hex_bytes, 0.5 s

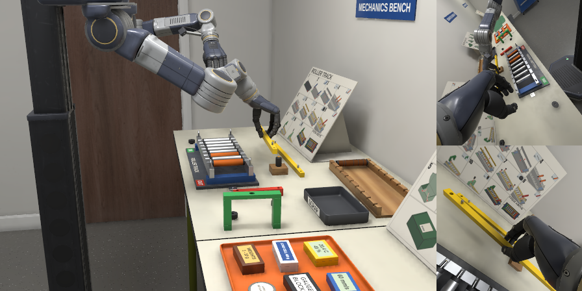R 150 409 1555, 1 100 0, 97 -1 26, 9, tips 16 32 125, 21 57 126, 4 55 125, -13 51 122, -28 51 110. L -31 263 1803, 0 100 0, -24 0 97, 26, tips 15 -26 125, 21 -67 126, 4 -67 125, -13 -68 122, -27 -69 109. Base. Camera 511, 0 28 96, 100 2 0

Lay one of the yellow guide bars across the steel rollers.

80941A7577FF7FA7F4FFF8008008008008008007FD80F8068037F27FB8008008008047FE7FE800800800BB5800800800800800800800800800800800800800800800800800800
